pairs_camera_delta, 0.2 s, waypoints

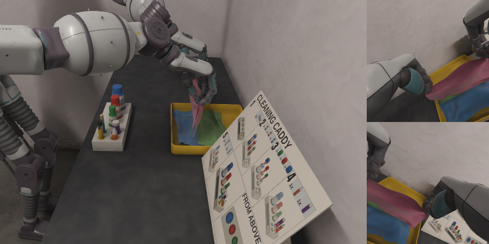R 56 -76 897, 14 83 54, 99 -13 -6, 0, tips 21 50 153, 32 63 155, 7 62 154. L 47 -184 1063, 13 83 54, -99 13 5, 0, tips 20 -49 154, 30 -63 155, 6 -61 154. Base. Camera 611, 6 -84 -54

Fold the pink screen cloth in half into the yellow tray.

R: thumb thumb_x=+4 thumb_y=+30 thumb_z=-14 index index_x=-3 index_y=-21 index_z=-10 middle middle_x=+0 middle_y=-9 middle_z=-5 | L: thumb thumb_x=+5 thumb_y=-35 thumb_z=-15 index index_x=-1 index_y=+23 index_z=-11 middle middle_x=+1 middle_y=+9 middle_z=-5 | base forward=+0 left=+0 turn_left=+0.0
